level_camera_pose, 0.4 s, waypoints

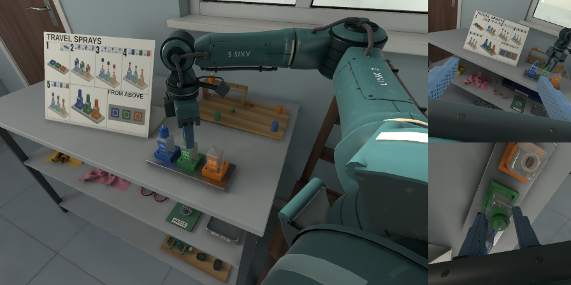R -65 328 407, 0 100 0, 25 0 -97, 35. L -441 149 -56, 6 7 100, 100 -3 -6, 110. Base. Head -41 40. Camera 432, 0 64 77, 100 0 0
R484582352500600500525500403035 L390537236506507600600497494110 B500500500 E500500

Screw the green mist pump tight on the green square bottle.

R484582352500600500579500438035
